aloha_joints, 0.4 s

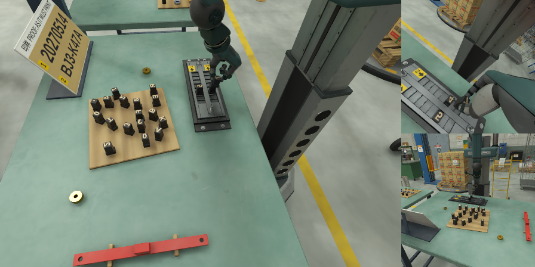R joints -14 61 126 17 -160, 302 33 105, 25 -15 -96, -96 5 -26, 6, tips 15 33 124, 15 63 126, 6 45 63. Torso joints 930. Base. Camera 508 550 555, -18 -57 -80, -97 25 4
[-0.239, 1.056, 2.201, 0.288, -2.788, 0.06, 0.015, 0.033, 0.124, 0.015, 0.063, 0.126, 0.006, 0.045, 0.063, 0.930, 0.000, 0.000, 0.000]

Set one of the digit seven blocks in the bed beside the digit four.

[-0.239, 1.072, 2.191, 0.282, -2.786, 0.00, 0.016, 0.047, 0.120, 0.017, 0.049, 0.121, 0.006, 0.045, 0.063, 0.930, 0.000, 0.000, 0.000]
